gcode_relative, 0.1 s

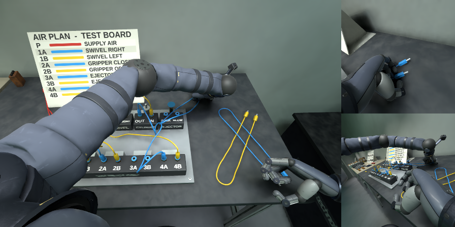R 341 -119 103, -58 65 -48, 62 74 26, 13, tips 17 27 107, 18 67 107, 6 43 75, -10 40 66, -21 39 59. L 709 147 -15, 37 -6 -93, -16 -99 0, 14, tips 17 -27 107, 17 -67 108, 6 -44 74, -10 -40 66, -22 -39 60. Base. Head 26 49. Camera 120 34 527, 59 29 -75, 44 -90 0

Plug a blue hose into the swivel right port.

T1 G91 G1 X0.0 Y0.0 Z0.0 A0.0 B0.0 C0.0 S12.8
